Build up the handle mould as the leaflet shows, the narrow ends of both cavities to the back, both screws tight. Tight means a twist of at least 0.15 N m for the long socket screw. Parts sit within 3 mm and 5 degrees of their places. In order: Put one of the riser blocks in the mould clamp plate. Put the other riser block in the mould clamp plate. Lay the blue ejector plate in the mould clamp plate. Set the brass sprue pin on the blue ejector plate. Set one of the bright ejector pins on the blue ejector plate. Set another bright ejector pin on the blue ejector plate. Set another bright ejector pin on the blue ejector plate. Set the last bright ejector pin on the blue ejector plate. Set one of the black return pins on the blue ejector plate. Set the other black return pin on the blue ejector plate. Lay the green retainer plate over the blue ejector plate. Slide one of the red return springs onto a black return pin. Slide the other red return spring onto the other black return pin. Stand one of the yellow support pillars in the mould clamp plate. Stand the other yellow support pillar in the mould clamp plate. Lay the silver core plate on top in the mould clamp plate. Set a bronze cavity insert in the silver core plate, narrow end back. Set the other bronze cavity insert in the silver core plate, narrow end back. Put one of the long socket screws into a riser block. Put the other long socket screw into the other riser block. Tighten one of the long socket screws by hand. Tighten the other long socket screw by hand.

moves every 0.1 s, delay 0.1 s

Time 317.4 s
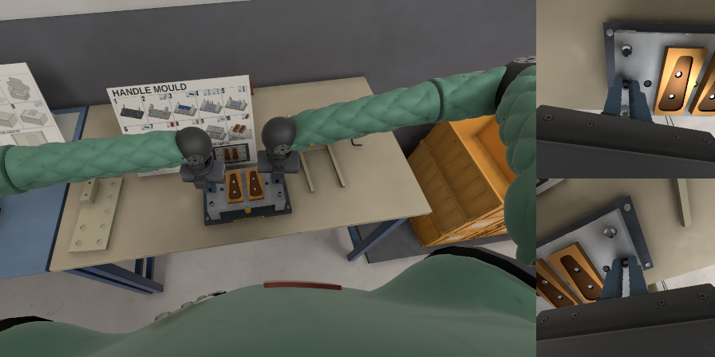C560 R505676349500600500599500488011e627590352 L455676342500600500599500485012e338601300 E491560

R500498499500556500500 L500499499499556500500e503478517
R500498499500556500500 L500498499499556500500
R500498499500556500500 L500498499500556500500
R500498499500557500500e502520488 L500498499500557500500e504478517
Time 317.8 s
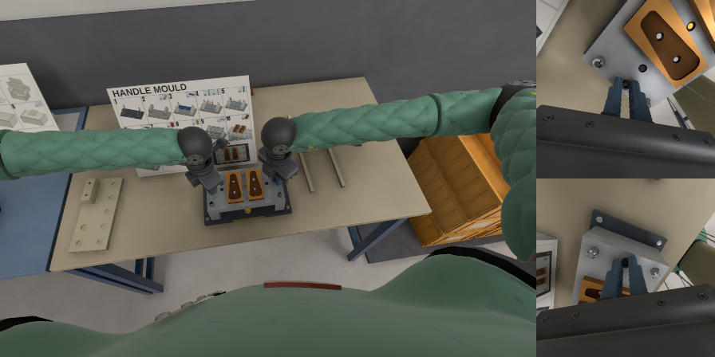C560 R505677349500600500559500419011e629599347 L455677342500600499556499417012e338592306 E491560

R500498499501556500500 L500498499500556500500
R501498499501557500500 L500498499500557500500
R501498499501556500500 L500498499500556500500e506478516
R501498498500557500500 L500498499500557500500
